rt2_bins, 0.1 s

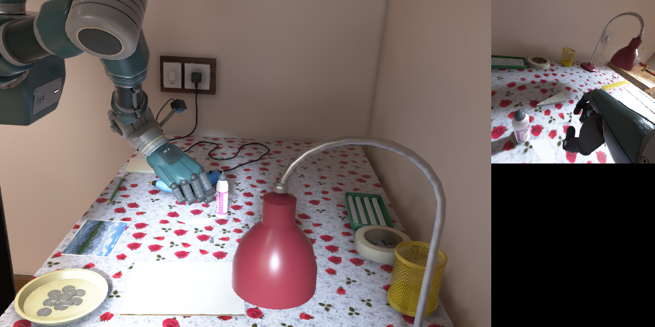R 461 -98 815, 33 17 -93, 70 -70 12, 13, tips 17 27 107, 17 67 108, 6 44 74, -10 40 66, -21 39 60. Camera 587 -990 1249, -4 93 -36, 100 6 4

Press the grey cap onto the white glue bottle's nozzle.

0 132 123 122 119 140 140 218 128 128 128 127 129 129 128 127 130 127 128 130 127 128 129
